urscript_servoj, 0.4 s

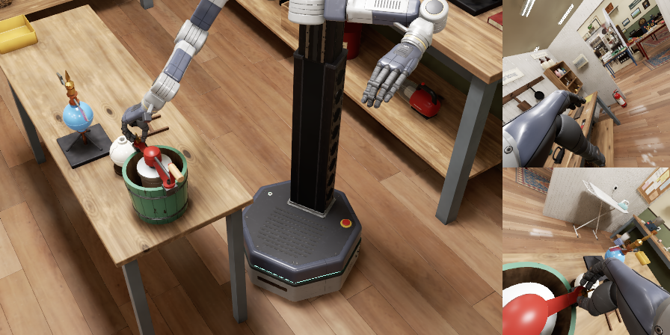R joints 49 33 -68 78 -6 -91 89, 505 -349 223, 0 0 -100, 29 -96 0, 18, tips 15 30 125, 23 63 125, 6 63 125, -10 40 66, -22 39 59. L joints -7 111 81 107 -49 -111 -97, 470 398 639, 46 -8 -88, -87 15 -47, 96, tips 15 12 123, 21 -106 124, 4 -106 125, -13 -107 122, -28 -104 102. Torso joints 800. Base. Camera 1650 742 1606, -61 -36 -71, -49 87 -2
servoj([0.8483, 0.5798, -1.1868, 1.3616, -0.1098, -1.5863, 1.5585]) # right
rq_move(207) # right
set_thumb([0.015, 0.030, 0.125]) # right
set_index([0.023, 0.063, 0.125]) # right
set_middle([0.006, 0.063, 0.125]) # right
set_ring([-0.010, 0.040, 0.066]) # right
set_little([-0.022, 0.039, 0.059]) # right
servoj([-0.1160, 1.9347, 1.4073, 1.8609, -0.8472, -1.9397, -1.6982]) # left
rq_move(0) # left
set_thumb([0.015, 0.012, 0.123]) # left
set_index([0.021, -0.106, 0.124]) # left
set_middle([0.004, -0.106, 0.125]) # left
set_ring([-0.013, -0.107, 0.122]) # left
set_little([-0.028, -0.104, 0.102]) # left
set_torso([0.800])
set_base([0.000, 0.000, 0.0000])

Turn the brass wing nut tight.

servoj([0.5527, 0.6894, -0.9458, 1.0895, -0.0464, -1.8389, 1.9962]) # right
rq_move(212) # right
set_thumb([0.018, 0.032, 0.124]) # right
set_middle([0.007, 0.063, 0.125]) # right
set_little([-0.021, 0.039, 0.059]) # right
servoj([-0.1147, 1.9364, 1.4056, 1.8644, -0.8492, -1.9449, -1.7004]) # left
set_base([0.000, 0.000, 0.0003])
